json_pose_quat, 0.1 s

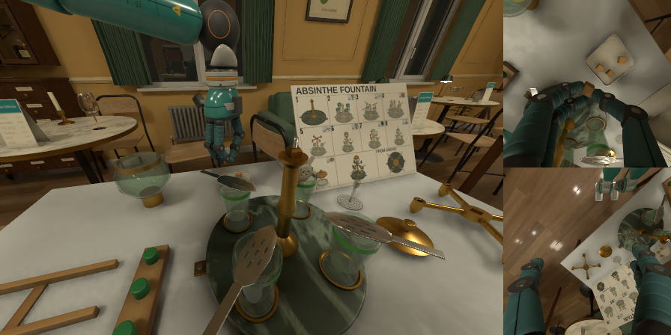R 350 -266 459, 0 0 -100, 0 100 0, 126, tips 0 -75 146, 12 74 147, -12 74 147. L 490 240 126, 0 0 -100, 99 -16 0, 7, tips 0 15 145, 12 -12 147, -12 -5 145. Base. Head 25 30. Camera 189 38 300, 79 37 -50, 42 -91 0
{"right": {"position": [0.350, -0.266, 0.459], "rotation": [0.000, 0.000, -1.000, 0.002], "gripper": 0.126, "thumb": [0.000, -0.075, 0.146], "index": [0.012, 0.074, 0.147], "middle": [-0.012, 0.074, 0.147]}, "left": {"position": [0.490, 0.240, 0.126], "rotation": [0.002, 0.763, 0.646, 0.000], "gripper": 0.007, "thumb": [0.000, 0.015, 0.145], "index": [0.012, -0.012, 0.147], "middle": [-0.012, -0.005, 0.145]}, "base": [0.000, 0.000, 0.000], "head": [0.436, 0.523]}

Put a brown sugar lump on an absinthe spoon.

{"left": {"position": [0.467, 0.222, 0.140], "rotation": [0.002, 0.855, 0.519, 0.000], "gripper": 0.000, "thumb": [0.000, 0.011, 0.144], "index": [0.012, -0.006, 0.145], "middle": [-0.012, -0.006, 0.145]}}
